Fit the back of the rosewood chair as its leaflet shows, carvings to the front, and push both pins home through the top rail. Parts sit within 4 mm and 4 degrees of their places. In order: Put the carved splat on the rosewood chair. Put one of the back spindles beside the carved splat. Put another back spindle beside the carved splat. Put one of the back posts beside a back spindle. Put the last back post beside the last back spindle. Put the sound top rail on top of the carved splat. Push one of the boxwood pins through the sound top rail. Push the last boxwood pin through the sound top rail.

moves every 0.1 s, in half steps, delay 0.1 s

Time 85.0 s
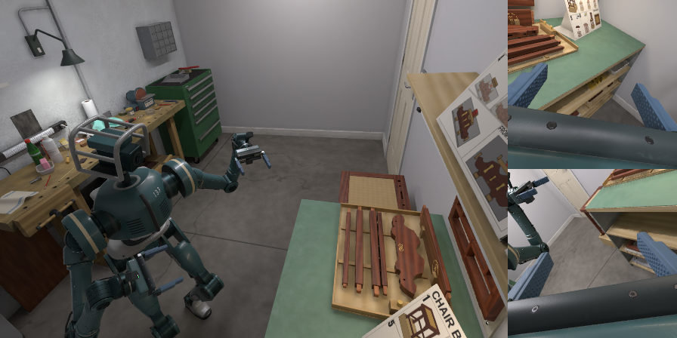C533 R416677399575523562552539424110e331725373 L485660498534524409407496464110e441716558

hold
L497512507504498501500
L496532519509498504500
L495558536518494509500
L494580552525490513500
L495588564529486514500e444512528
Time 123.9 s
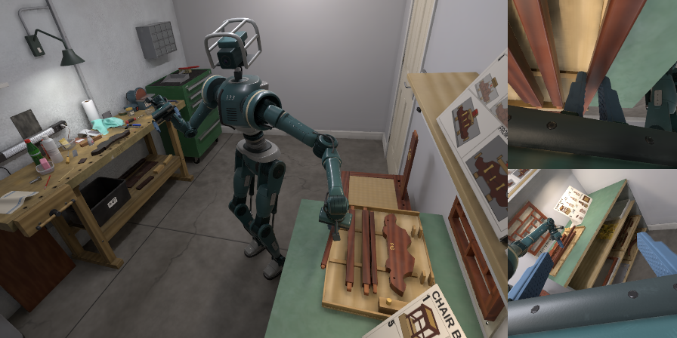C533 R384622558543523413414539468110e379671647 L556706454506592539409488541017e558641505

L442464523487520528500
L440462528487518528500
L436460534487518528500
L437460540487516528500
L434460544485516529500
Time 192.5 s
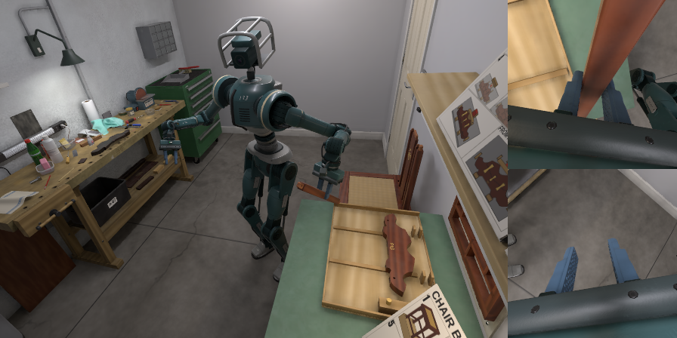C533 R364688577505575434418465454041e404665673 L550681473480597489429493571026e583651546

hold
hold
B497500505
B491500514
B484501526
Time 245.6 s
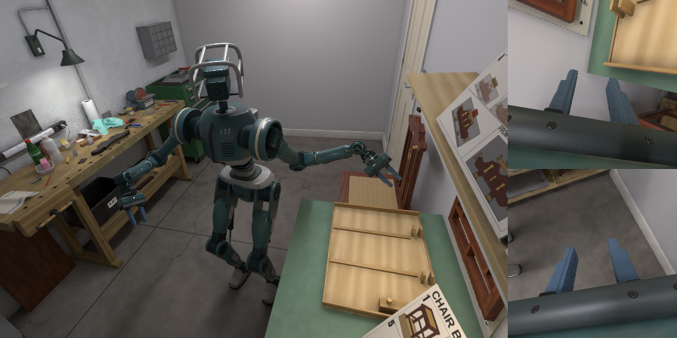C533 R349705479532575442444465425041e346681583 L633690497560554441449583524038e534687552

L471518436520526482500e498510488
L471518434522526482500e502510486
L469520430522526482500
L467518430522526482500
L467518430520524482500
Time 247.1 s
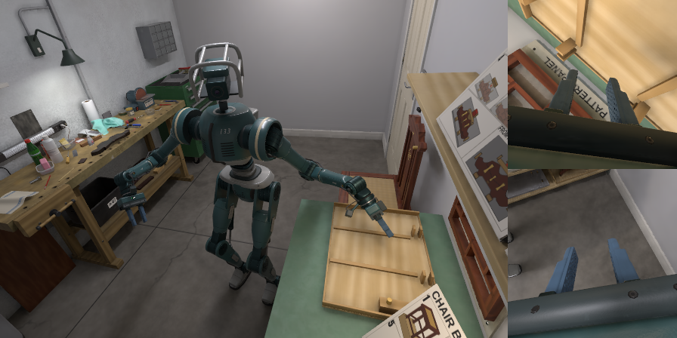C533 R349705479532575442444465425041e346681583 L606704435546566441529552580038e547689532

L455504409526522486500e543482426
L453500407526524484500e541476420
L453498409526524484500e539472414
L453494409524524486500e539460410
L457492414522522486500e545440415
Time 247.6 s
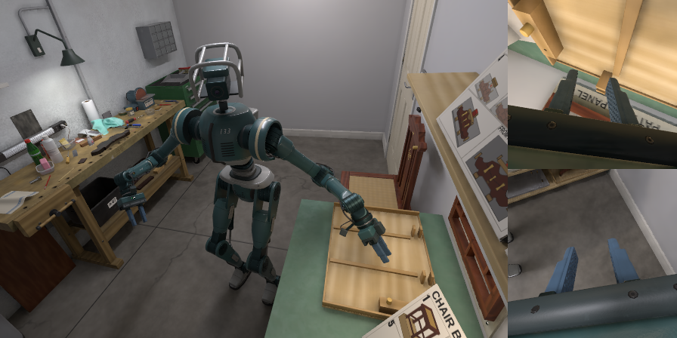C533 R349705479532575442444465425041e346681583 L593705410545572448553526581038e558684510

L473492446514514492500e533450446
L490498484506504498500
hold
hold
L480494462508512494500
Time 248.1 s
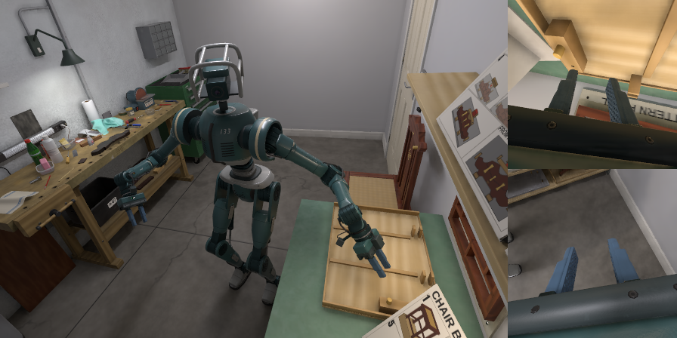C533 R349705479532575442444465425041e346681583 L587704398545575451562513577038e565675498

L461486428516522488500
L463484430516520488500
L477490456510514492500
L490494478504508498500
L496498492
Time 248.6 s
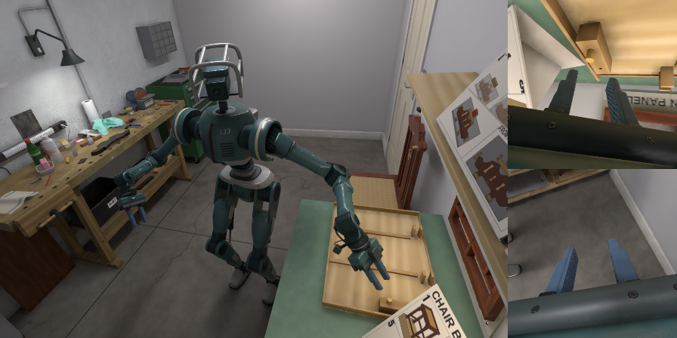C533 R349705479532575442444465425041e346681583 L580702385544576453572501569038e567666485

hold
L500500500500500500500
L502502500
L510514492e494506494
L520530482500500498500e494502486
L526546476e500484480
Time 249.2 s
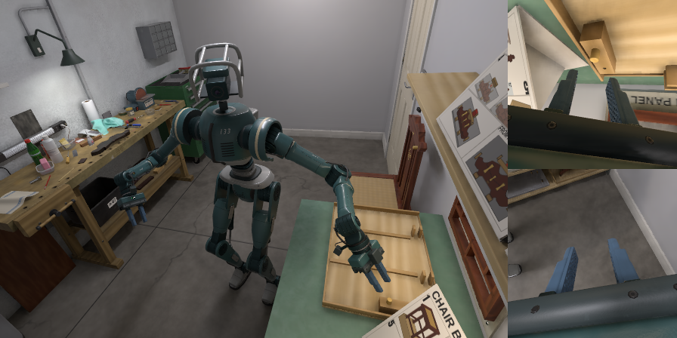C533 R349705479532575442444465425041e346681583 L580703383543577453573500568038e566666483

L528550476500498500500e500480476
L522544482
L514534488
L506518494
hold
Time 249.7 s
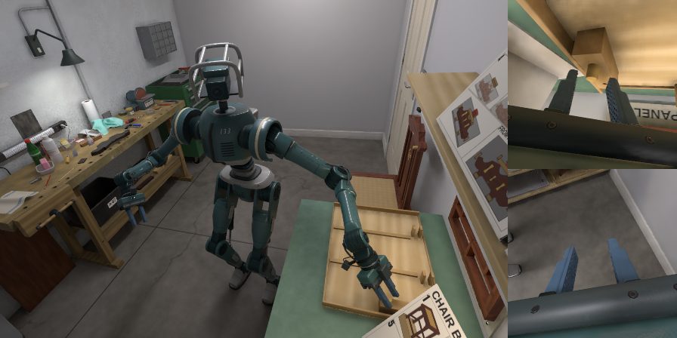C533 R349705479532575442444465425041e346681583 L586715378544577454573500569038e565664478

hold
L500502502500500500462
hold
L500500500
hold
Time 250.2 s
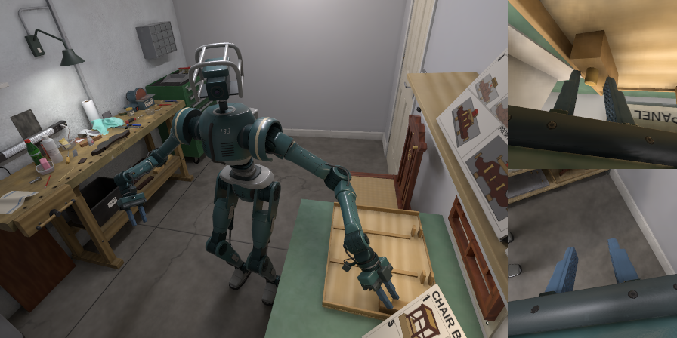C533 R349705479532575442444465425041e346681583 L586715378544577453573500569027e565664478

L500500500
hold
hold
hold
L502480502
L500456506
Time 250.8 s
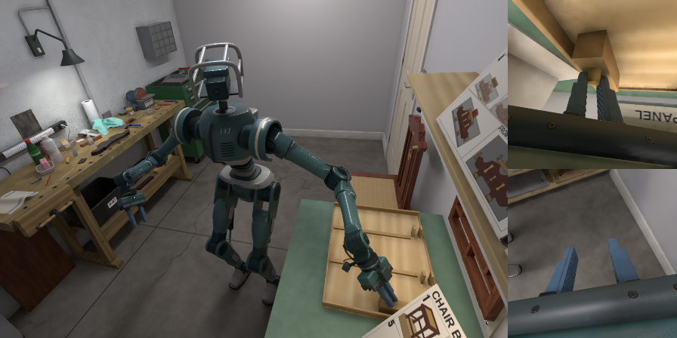C533 R349705479532575442444465425041e346681583 L586715378544577453573500568013e565664477

L496438520494492502500
L490436538490484506500e512508538
L489450560486478512500e505534558
L489464576482472514500
L491470588480470514500
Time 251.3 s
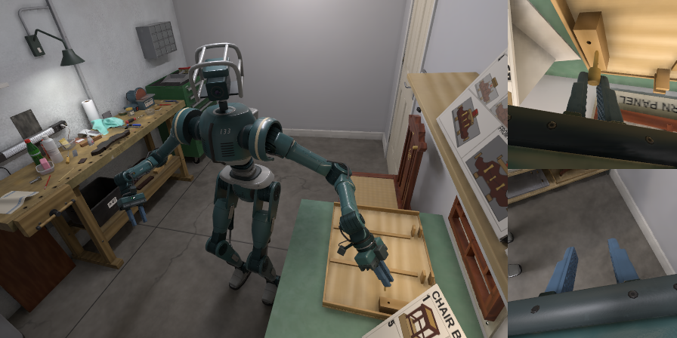C533 R349705479532575442444465425041e346681583 L584701388545576452563511577013e568665486

L493472590480470514500
L497474590480470514500
L499478590480472514500e475544574
L501478590480472514500e469544572
L503478590480470514500e465538570
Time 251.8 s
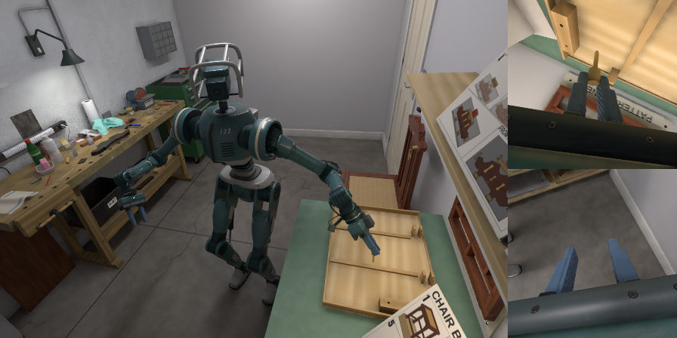C533 R349705479532575442444465425041e346681583 L583693412548573451538533586013e564677507

L507478588480470514500e463532566
L511480588480472514500e459530564
L513482586480472514500e457528560
L515482584480470514500e455524555
L519482580480470514500e455522549
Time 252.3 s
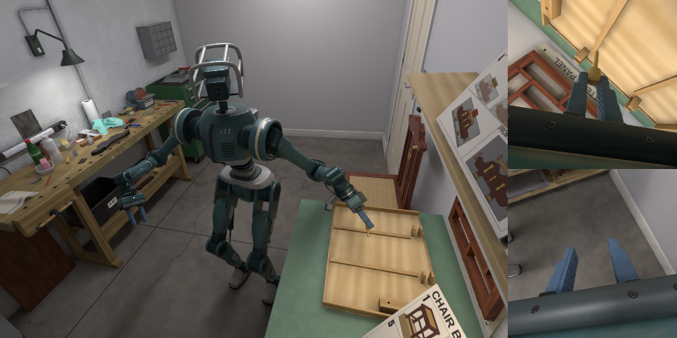C533 R349705479532575442444465425041e346681583 L586687436552570451509552585013e554686525

L523482578480472514500e454518543
L525482576480472514500e456516536
L527482572480472512500e458514530
L531484568480472512500e462514524
L531486562482474510500e468512516
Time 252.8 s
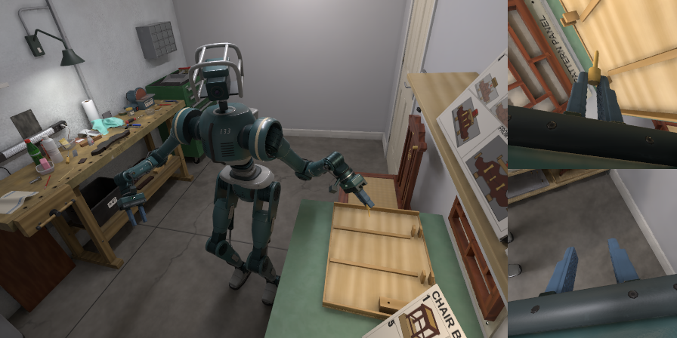C533 R349705479532575442444465425041e346681583 L593682457556568453481567572013e542691537

L525490548486478508500
L518494532490486506500
L510496516494492504500
hold
hold
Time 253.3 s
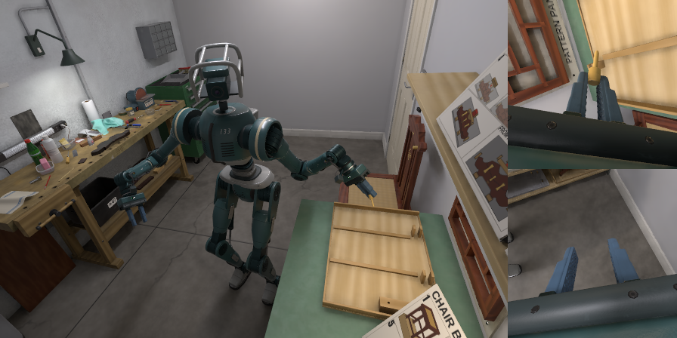C533 R349705479532575442444465425041e346681583 L598680466559566454466572561013e536693540

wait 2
B500500501
B497500509
B492501523
B485501539
B480501552
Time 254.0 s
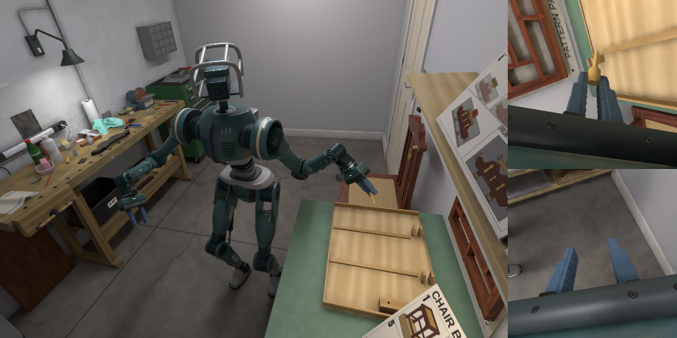C533 R352705476533575443447465423041e346681580 L601680471560566456465572560013e537693543

B477501562
B475501568
B475501569
B476500566
L500500500 B478500559
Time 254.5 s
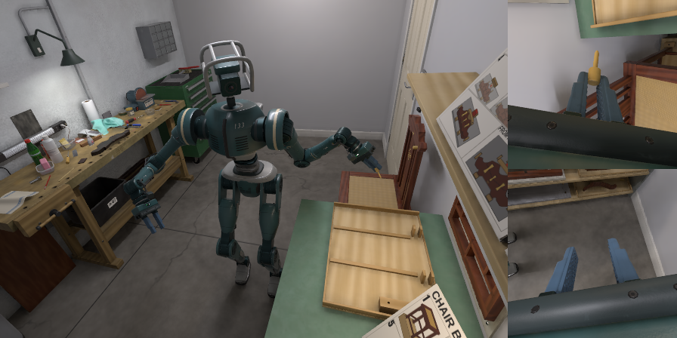C533 R377705465545575452466465413041e347681564 L620680517569566471452572550013e542693572

B483501547
B488501533
B494501518
hold
hold
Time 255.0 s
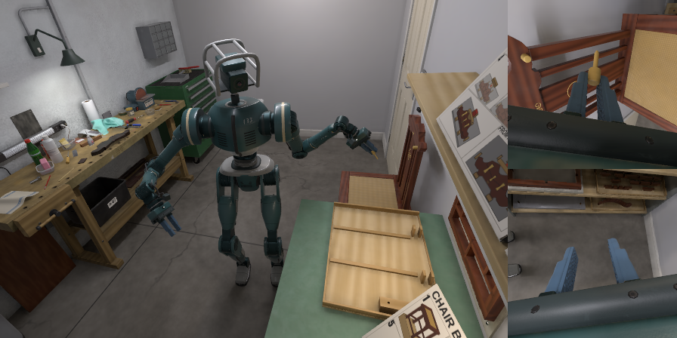C533 R395705460552575460480465408041e350681554 L628680551572566482445572542013e542693592

hold
hold
L501500503
L510498511494494499500
L519496526489488500500
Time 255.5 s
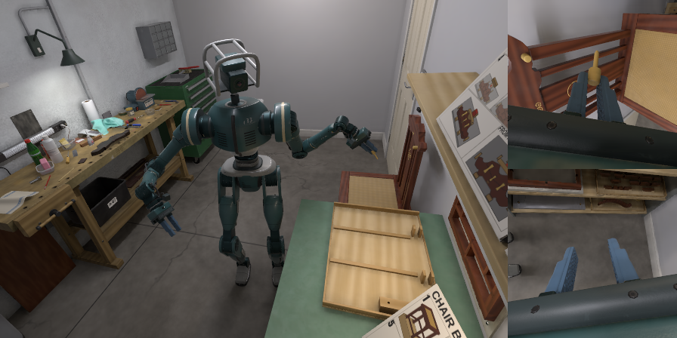C533 R395705460552575460480465409041e350681554 L628680550573566482445572542013e542693592

L533494540481480498500
L541492552477474499500
L544492558474474500500
L546492559474472500500e517506481
L546492559474472500500e520506478
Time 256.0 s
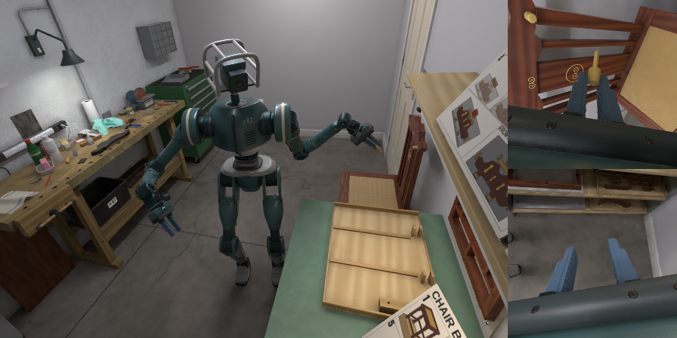C533 R395705460552575460480465409041e350681554 L636678561576563484439578518013e543694590

L547492562475472498500e522502484
L545492563473472497500e523500486
L545494563472472499500e525498487
L545494561474472500500e532494487
L545494561475472498500
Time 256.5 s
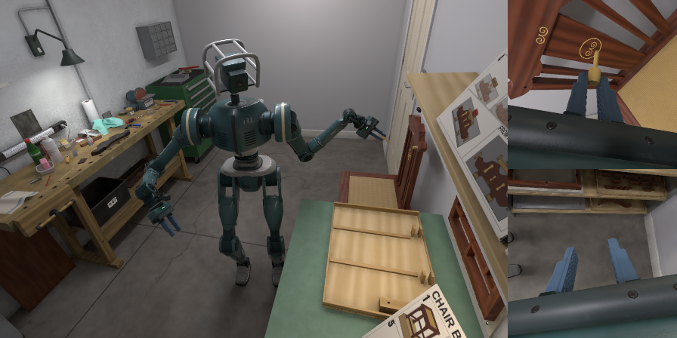C533 R395705460553575460480465408041e350681554 L649676578580559488440578481013e549694586

L544494560475470498500
L544494560474472500500e529482504
L544496558474472500500e522472525
L544496558475472498500e516466538
L543496558477472499500e513464540
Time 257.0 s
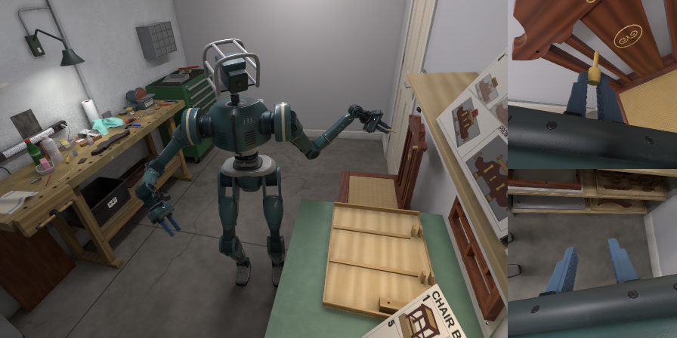C533 R395705460552575460480465409041e350681554 L661675594582556496450569448013e557690586

L541496557476472500500e516460539
L541496552477472499500e520464528
L538496549477472499500e526472511
L529496539481478498500e523478503
L519498526487486499500e514484504
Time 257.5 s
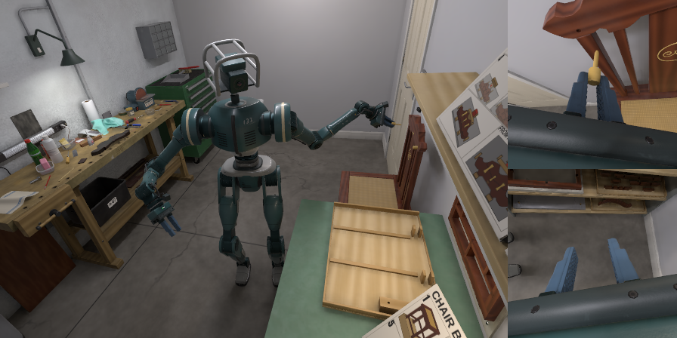C533 R395705460553575460480465408041e350681554 L672674609583556505468555423013e563680594

L510498513494492499500e507490505
hold
L500500500
hold
hold
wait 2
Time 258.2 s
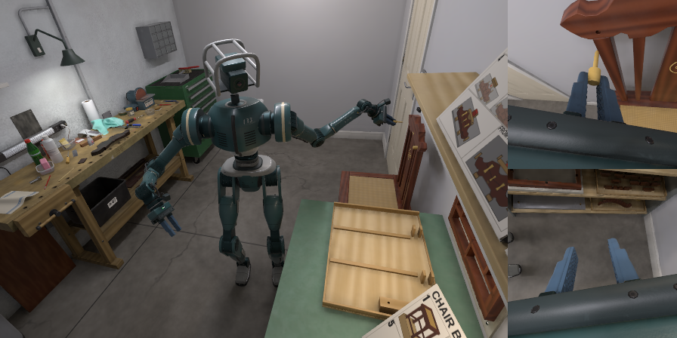C533 R395705460552575460480465409041e350681554 L675674613583556507473550417013e565678595

L498502499
hold
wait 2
L512500498498504495500
L522500499498508490500
L529502497498508490500
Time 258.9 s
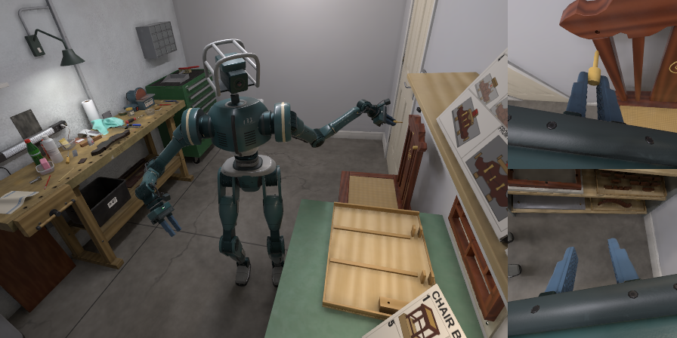C533 R395705460552575460480465409041e350681554 L676674612584555506473550418013e565678595

L530500496497504492500
L519498495498502495500
L507500499
hold
hold
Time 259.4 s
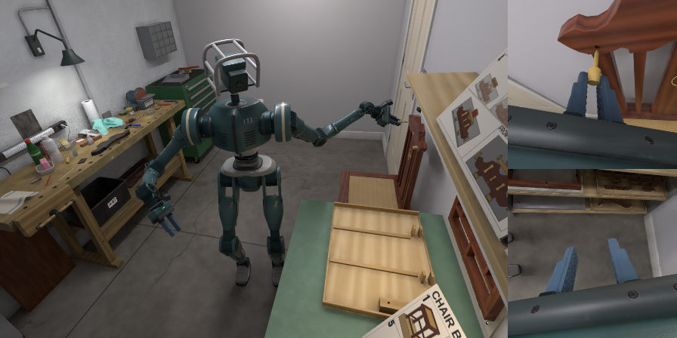C533 R395705460552575460480465409041e350681554 L681674612587550501473550418013e567677594

hold
L503498497501498503500
L506498496
L508498497501498503500
L510500498
L511500496
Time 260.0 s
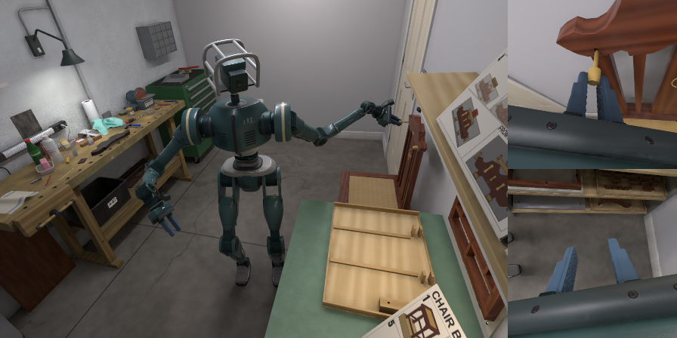C533 R395705460552575460480465409041e350681554 L683674611586551503473550418013e569675593

L511500496
L511500496
L511500496
L511500496
L512500497
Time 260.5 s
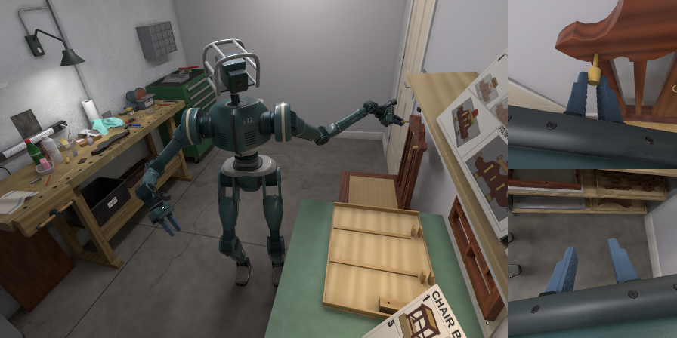C533 R395705460552575460480465409041e350681554 L685674610586551503473550418013e571674593

L512500497
L511500496
L511500496
L511500496
L511500496
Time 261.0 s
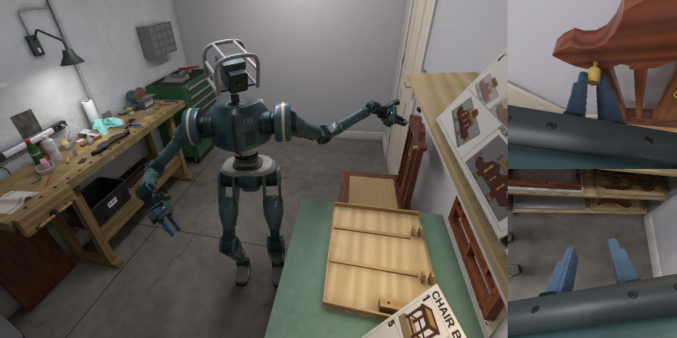C533 R395705460552575460480465409041e350681554 L689674609586551503473550418013e573672592

L511500496e510496491
L511500496e511496490
L511500496
L510500498
L511500496
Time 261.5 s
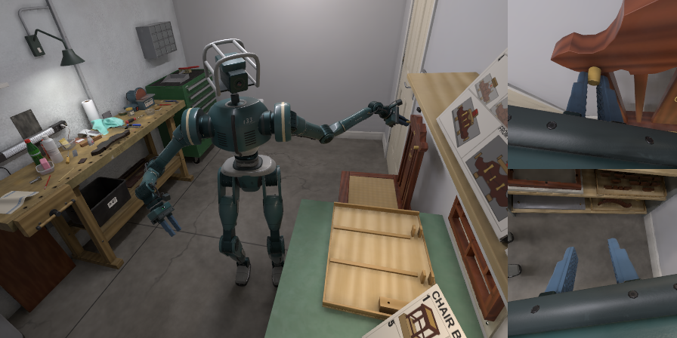C533 R395705460552575460480465409041e350681554 L691674608586551503473550418013e576671590

L512500497
L512500497
L500500500
L498500499
hold
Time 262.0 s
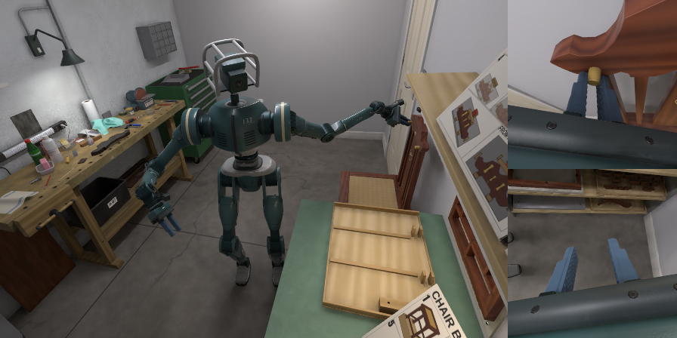C533 R395705460553575460480465409041e350681554 L693674608586551503473550418013e577669590

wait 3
L501502498
L498504499
L488504502
L481504503
L486502503
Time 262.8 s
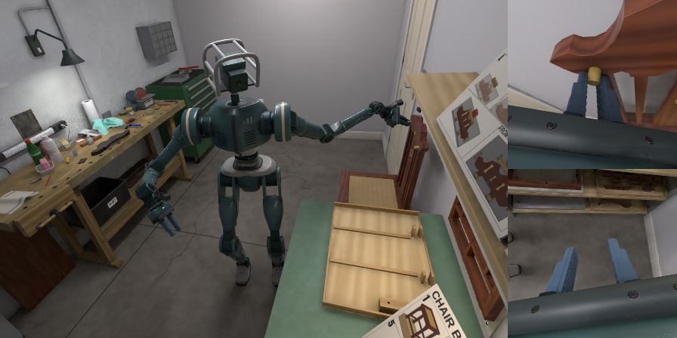C533 R395705460552575460480465409041e350681554 L692674608586551503473550418013e575671590

hold
L500502500
hold
L500502500502500501517
hold
L500502500
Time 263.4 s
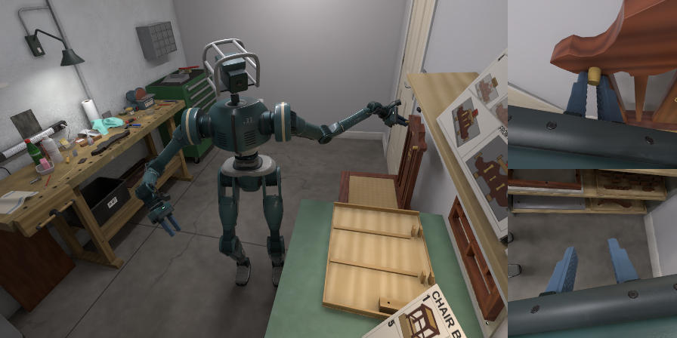C533 R395705460552575460480465409041e350681554 L690674609586551503473550418014e574672591

hold
hold
hold
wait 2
L501498503
hold
